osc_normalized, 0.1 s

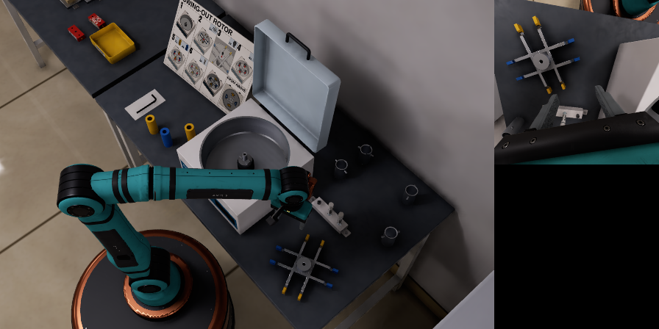R 431 -320 151, 0 1 -100, -27 96 1, 68. Base. Camera -119 -803 1709, 33 39 -86, 71 -70 -5

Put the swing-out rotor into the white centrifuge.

[-0.051, -0.118, -0.086, -0.001, 0.002, 0.029, -0.23, 0.000, 0.000, 0.000]
